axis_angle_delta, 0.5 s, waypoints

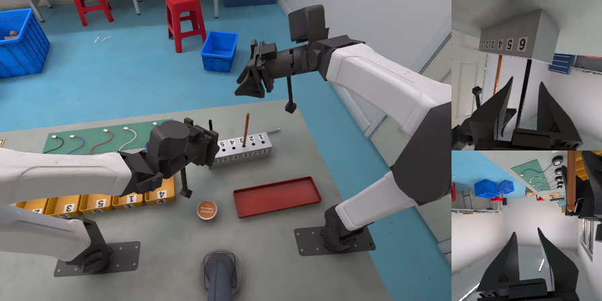R 396 -81 234, 26 89 -38, -96 23 -12, 38. L 311 8 102, 74 -57 -36, 61 79 -1, 47. Camera -88 -6 635, 58 -5 -81, -8 -100 0

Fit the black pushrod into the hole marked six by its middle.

right position: 0.0 0.0 0.0; rotation: -0.26 0.50 -0.83 0.1
left position: -5.9 4.3 2.7; rotation: -0.48 -0.12 -0.87 0.6; gripper: 6.0
